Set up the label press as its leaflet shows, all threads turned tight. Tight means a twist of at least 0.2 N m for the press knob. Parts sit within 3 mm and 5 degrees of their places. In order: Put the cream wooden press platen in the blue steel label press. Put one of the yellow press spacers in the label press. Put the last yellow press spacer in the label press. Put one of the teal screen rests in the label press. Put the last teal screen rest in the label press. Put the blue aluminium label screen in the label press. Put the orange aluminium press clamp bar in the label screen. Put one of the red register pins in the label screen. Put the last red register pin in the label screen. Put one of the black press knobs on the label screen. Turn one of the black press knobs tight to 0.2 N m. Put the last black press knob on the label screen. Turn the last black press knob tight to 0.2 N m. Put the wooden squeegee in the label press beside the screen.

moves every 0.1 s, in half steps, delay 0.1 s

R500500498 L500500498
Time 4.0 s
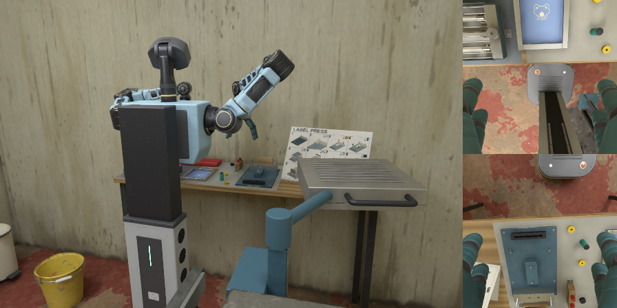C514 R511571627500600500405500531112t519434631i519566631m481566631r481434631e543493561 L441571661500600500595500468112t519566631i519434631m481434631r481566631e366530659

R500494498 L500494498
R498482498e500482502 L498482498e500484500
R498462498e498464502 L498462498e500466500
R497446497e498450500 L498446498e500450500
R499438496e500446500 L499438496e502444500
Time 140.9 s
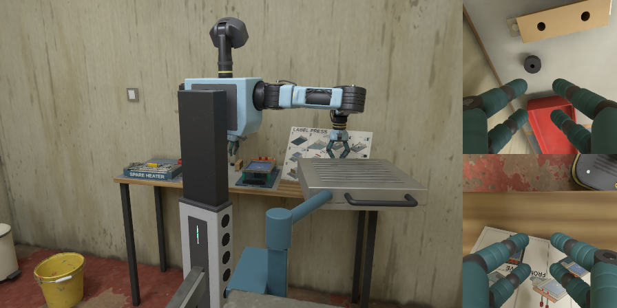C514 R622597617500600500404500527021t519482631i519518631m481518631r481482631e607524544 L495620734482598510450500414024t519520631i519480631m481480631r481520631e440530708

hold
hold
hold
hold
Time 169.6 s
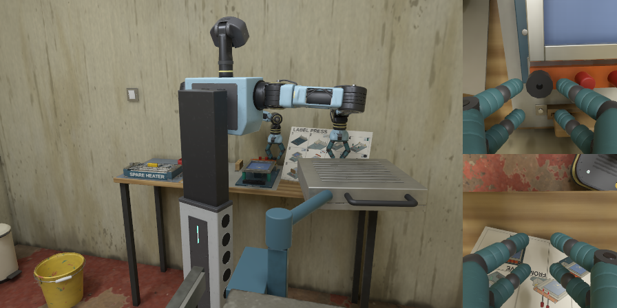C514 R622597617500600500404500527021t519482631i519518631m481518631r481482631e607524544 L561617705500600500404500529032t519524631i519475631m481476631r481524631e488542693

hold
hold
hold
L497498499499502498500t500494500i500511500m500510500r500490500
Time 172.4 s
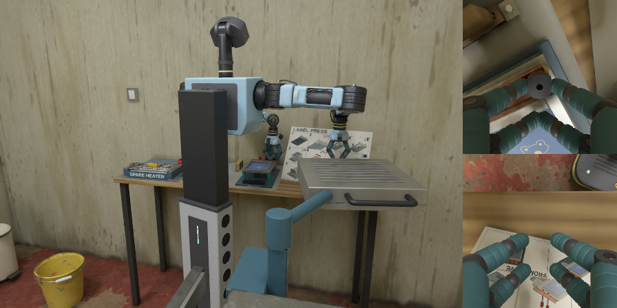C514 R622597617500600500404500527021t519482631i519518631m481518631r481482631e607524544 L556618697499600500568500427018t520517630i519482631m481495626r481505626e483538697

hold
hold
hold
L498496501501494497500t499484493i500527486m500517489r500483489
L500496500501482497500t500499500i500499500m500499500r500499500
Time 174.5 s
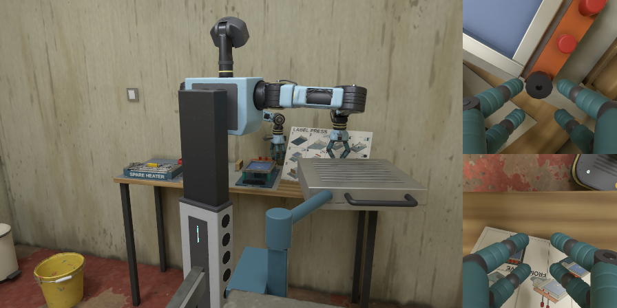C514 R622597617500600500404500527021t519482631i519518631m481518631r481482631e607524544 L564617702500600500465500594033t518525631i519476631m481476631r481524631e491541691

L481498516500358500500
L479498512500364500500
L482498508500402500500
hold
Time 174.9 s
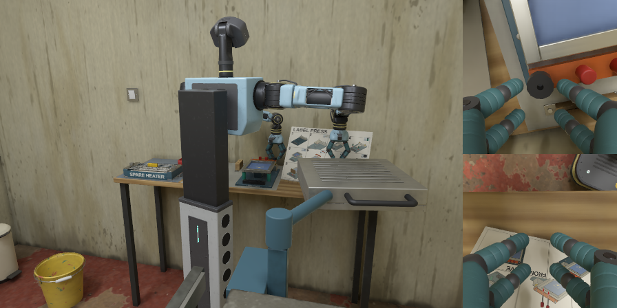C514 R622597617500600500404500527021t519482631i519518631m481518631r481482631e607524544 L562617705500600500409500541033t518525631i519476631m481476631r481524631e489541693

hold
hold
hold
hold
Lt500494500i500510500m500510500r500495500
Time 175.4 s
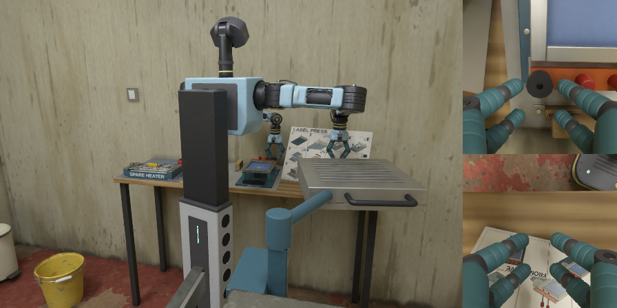C514 R623597617500600500404500527021t519482631i519518631m481518631r481482631e607524544 L561617705500600500404500527033t518525631i519476631m481476631r481524631e488542693

L497498499502504499500
L499498498502510499500t500494500i500505500m500505500r500495500
L501498497500520500500t500494500i500499500m500504500r500495500
L506500494500556500500t500499499r500495500
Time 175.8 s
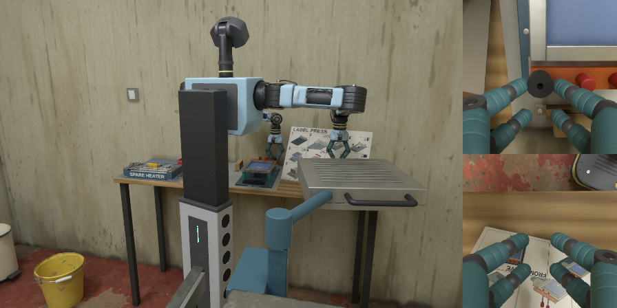C514 R622597617500600500404500527021t519482631i519518631m481518631r481482631e607524544 L561617705500600500405500532023t518519632i519480632m481484631r481518631e488541693

L510500489500594500500t500491496i500514495m500512496r500489496
L512500486500624500500t500477489i500536481m500531482r500469483
L513498483500636500500t500466480i500549464m500542466r500458467
L508498479500642500500m500533471r500467472
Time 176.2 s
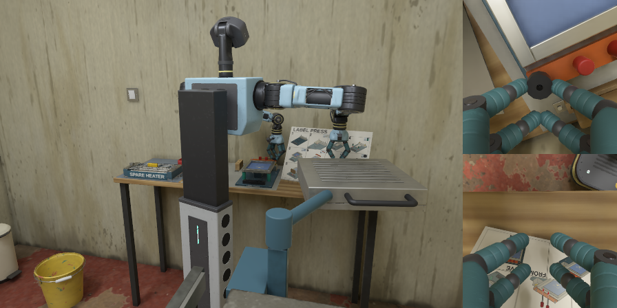C514 R623597617500600500404500527021t519482631i519518631m481518631r481482631e607524544 L563618704500600500432500574019t518518630i519482631m481496627r481506627e490541692

L503496477499642498500t500468482i500545466m500530475r500469475
L498496478499644498500t500470483i500544468m500529477r500470477
L496498477500642500500i500544469
L490498478500642500500t500470484m500528478r500471478
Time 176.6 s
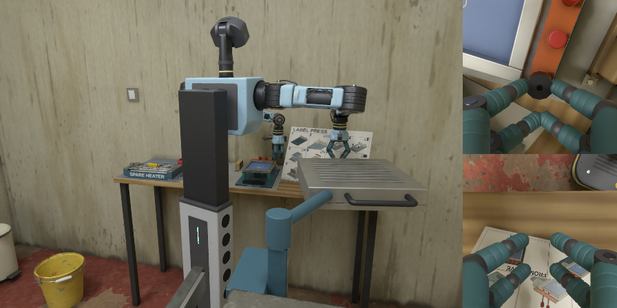C514 R623597617500600500404500527021t519482631i519518631m481518631r481482631e607524544 L564618700500600500507500600018t518517630i519482631m481496626r481506627e491541691

L486498480500642500500t500471484i500544470
L483496482500644500500
L477496485500644500500
L476498491500642500500
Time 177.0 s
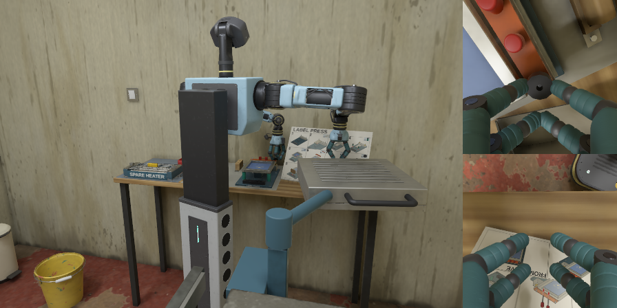C514 R623597617500600500404500527021t519482631i519518631m481518631r481482631e607524544 L563618697500600500578500563018t518517630i519482631m481496626r481506627e489540693

L474498495500642500500
L474498499500642500500
L474496504500642500500
L475496508500642500500
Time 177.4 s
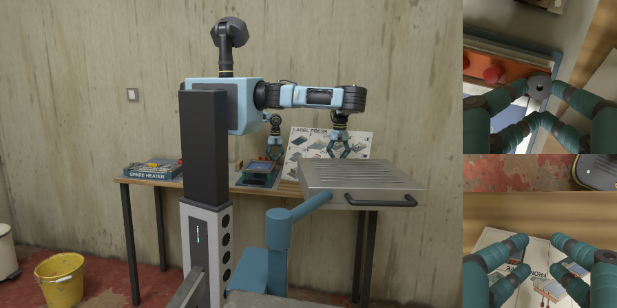C514 R623597617500600500404500527021t519482631i519518631m481518631r481482631e607524544 L559618696500600500599500487018t518517630i519483631m481496626r481506627e486539695

L477498512499636498500
L483498510499598498500
L490498506500554500500
hold
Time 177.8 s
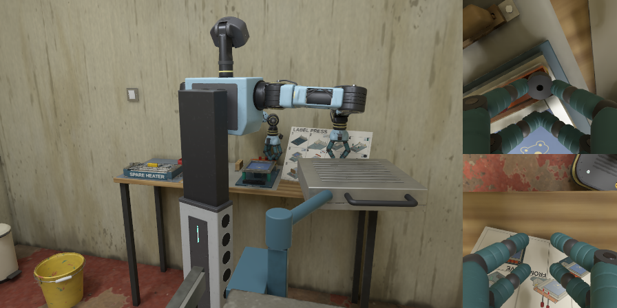C514 R622597617500600500404500527021t519482631i519518631m481518631r481482631e607524544 L556618697500600500568500427018t518517630i519483631m481496626r481506627e483538698

hold
hold
hold
L497496499499494498500t500484494i500525488m500516491r500484491
L499496498499482498500t500499500i500499500m500501500r500501500
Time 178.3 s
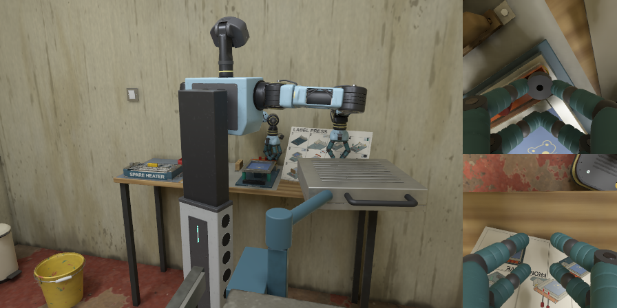C514 R623597617500600500404500527021t519482631i519518631m481518631r481482631e607524544 L556618697499600500565501424018t518517630i519483631m481496626r481506627e483538698

L504498495501444497500t500502500i500498500m500498500r500502500
L509498492502404499500t500504500i500496500m500496500r500504500
L515498491500374500500t500506499i500495499m500488501r500509501
L518498492500362500500t501507500i500495500m500486503r500512503
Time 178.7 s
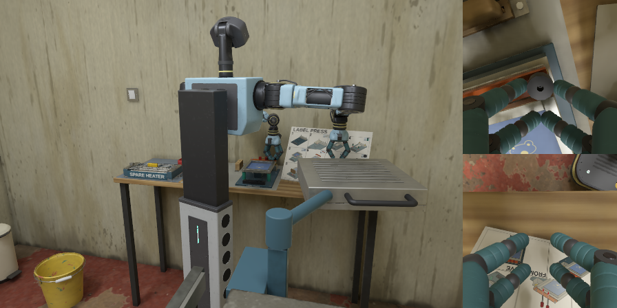C514 R622597617500600500404500527021t519482631i519518631m481518631r481482631e607524544 L557617697500600500587500450026t518521631i519479631m481493627r481510627e484538697

L520500495500358500500t501504500i500497500m500487503r500511503
L519500500500358500500t501500500m500491502r500508502
L517498506500358500500t500498500m500494501r500505501
L515498510500358500500t500498501m500496501
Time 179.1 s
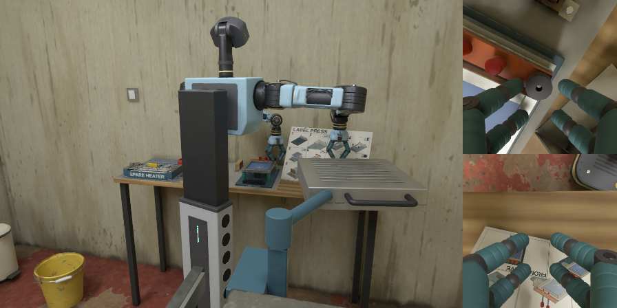C514 R623597617500600500404500527021t519482631i519518631m481518631r481482631e607524544 L561618697500600500593500538033t519525630i519476631m481478630r481522630e488540694

L514498512500356500500
L512500516502356499500
L507500519502356499500
L502498520500358500500r500501500
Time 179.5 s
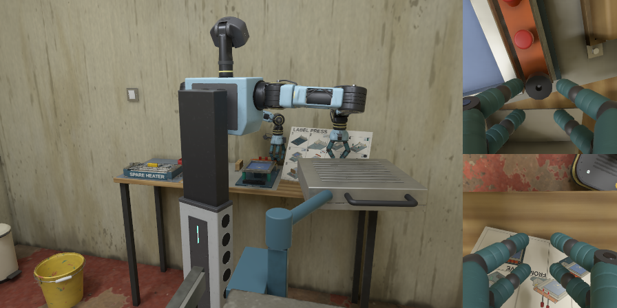C514 R622597617500600500404500527021t519482631i519518631m481518631r481482631e607524544 L564618699500600500535500594032t519524631i519476631m481476631r481523631e490541691

L499498522500358500500
L494498522500356500500
L489498521500356500500
L485498518500356500500
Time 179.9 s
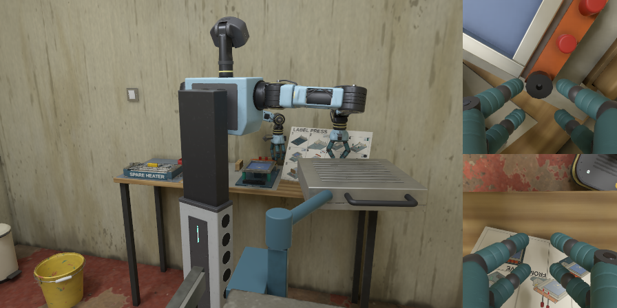C514 R622597617500600500404500527021t519482631i519518631m481518631r481482631e607524544 L564618702500600500465500594032t519524631i519476631m481476631r481524631e491541691

L480498517500358500500
L478500513500364500500
L481500507500402500500
hold
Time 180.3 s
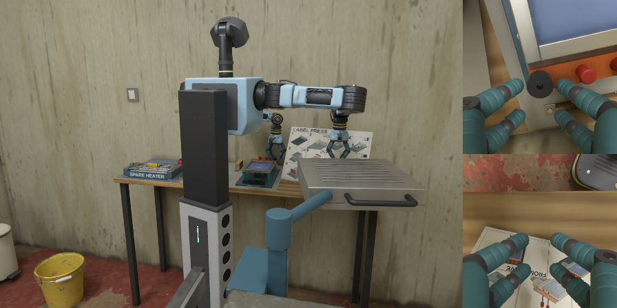C514 R622597617500600500404500527021t519482631i519518631m481518631r481482631e607524544 L561618705500600500409500541032t519524631i519476631m481476631r481524631e488542693

L495498499500480500500
L497498499
hold
hold
